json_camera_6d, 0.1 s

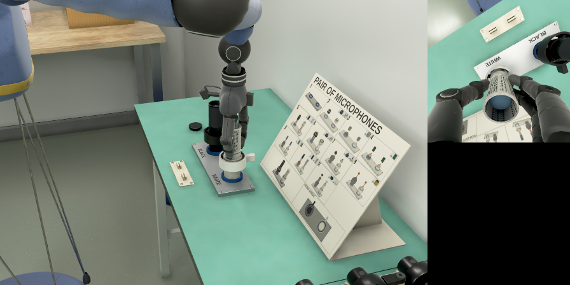R 49 8 1367, 0 87 49, 27 -47 84, 35, tips 0 -29 177, 15 29 178, -15 29 178. Base. Camera 1576, 0 -88 -48
{"arm": {"position": [0.049, 0.008, 1.367], "rotation": [-0.963, -0.132, 0.235, 0.270, -0.468, 0.842], "gripper": 0.035, "thumb": [0.000, -0.029, 0.177], "index": [0.015, 0.029, 0.178], "middle": [-0.015, 0.029, 0.178]}, "base": [0.000, 0.000, 0.000]}

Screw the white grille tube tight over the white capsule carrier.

{"arm": {"position": [0.048, 0.008, 1.368], "rotation": [-0.778, -0.301, 0.551, 0.628, -0.374, 0.682], "gripper": 0.021, "thumb": [0.000, -0.027, 0.176], "index": [0.015, 0.027, 0.177], "middle": [-0.015, 0.027, 0.178]}, "base": [0.000, 0.000, 0.000]}
